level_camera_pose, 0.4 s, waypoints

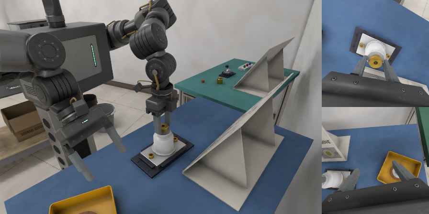R -141 342 337, 51 80 -33, -54 0 -84, 94. L -3 386 535, 0 100 0, 58 0 81, 46. Base. Camera 510, -1 50 87, 100 3 0
R465586334551580467446500416094 L499596384500600500558500581046 B500500500

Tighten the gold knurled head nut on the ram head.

L499597384500600500558500581006
